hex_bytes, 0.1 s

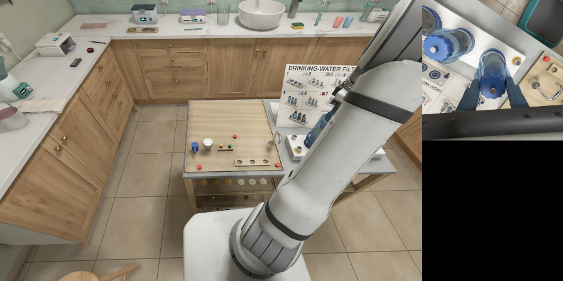R 461 479 483, 0 100 0, -80 0 -60, 42. Base. Camera 702, 0 80 61, 100 0 0

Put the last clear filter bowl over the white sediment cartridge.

805801843800800800B5C800800800
